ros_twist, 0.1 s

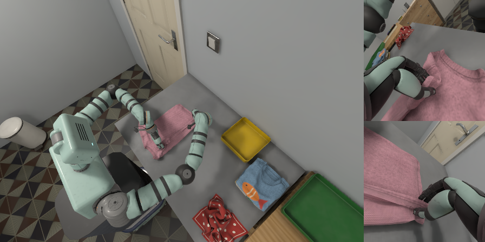R 689 -35 26, -1 9 -100, 44 89 7, 18, tips 12 24 105, 18 55 105, 4 55 105. L 414 -25 26, 0 -4 -100, 8 100 -4, 20, tips 12 -23 105, 18 -56 105, 3 -56 105. Base. Camera 371 -455 983, 22 43 -88, 77 -63 -11

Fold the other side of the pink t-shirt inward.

right_twist: {linear: {x: -0.005, y: 0.012, z: 0.007}, angular: {x: 0.21, y: 0.00, z: -0.05}}
right_gripper: {position: 0.023}
right_thumb: {thumb_x: -0.003, thumb_y: -0.012, thumb_z: 0.001}
right_index: {index_x: 0.003, index_y: 0.013, index_z: 0.001}
right_middle: {middle_x: 0.002, middle_y: 0.016, middle_z: 0.000}
left_twist: {linear: {x: 0.002, y: 0.022, z: -0.001}, angular: {x: 0.21, y: 0.01, z: -0.14}}
left_gripper: {position: 0.026}
left_thumb: {thumb_x: 0.000, thumb_y: 0.017, thumb_z: 0.000}
left_index: {index_x: 0.000, index_y: -0.009, index_z: 0.000}
left_middle: {middle_x: 0.000, middle_y: 0.000, middle_z: 0.000}
cmd_vel: {linear: {x: 0.000, y: 0.000}, angular: {z: 0.00}}
